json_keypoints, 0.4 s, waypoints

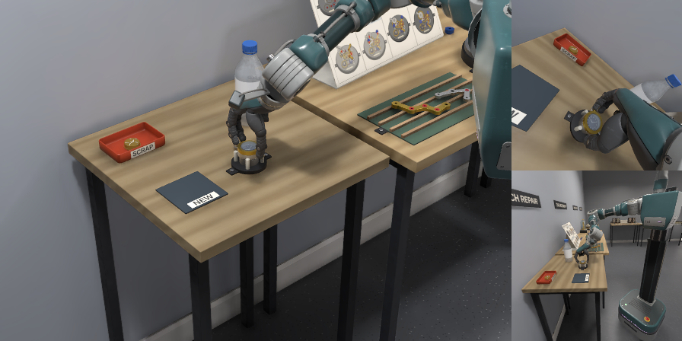R 494 -288 48, -1 -1 -100, 71 -71 0, 54, tips 15 12 125, 23 81 125, 6 81 125, -10 41 62, -21 40 56. Base. Camera 275 1134 946, 12 -82 -56, -99 -14 -1
{"arm": {"points": [495.9, -287.1, 167.5, 468.1, -262.2, 47.6, 520.2, -314.6, 47.4], "thumb": [15.0, 12.1, 124.6], "index": [23.5, 80.8, 125.4], "middle": [5.9, 81.1, 125.1], "ring": [-10.2, 40.9, 62.5], "little": [-21.5, 39.6, 56.5]}, "base": [0.0, 0.0, 0.000]}

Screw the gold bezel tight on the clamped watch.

{"arm": {"points": [495.4, -287.6, 167.8, 457.4, -289.5, 48.2, 531.4, -287.6, 47.5], "thumb": [14.9, 12.2, 124.6], "index": [23.5, 81.0, 125.4], "middle": [5.9, 81.2, 125.1], "ring": [-10.2, 41.1, 65.2], "little": [-21.5, 39.6, 58.5]}, "base": [0.0, -0.2, 0.000]}
